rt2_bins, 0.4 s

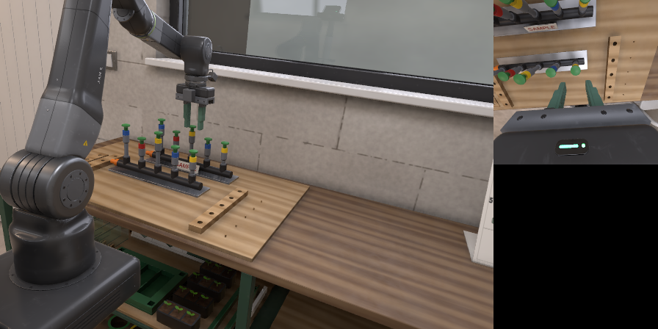R 567 3 239, 0 0 -100, -1 -100 0, 37. Base. Camera -348 -562 508, 87 36 -34, 41 -91 10

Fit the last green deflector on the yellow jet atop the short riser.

0 112 128 180 128 128 128 9 128 128 128
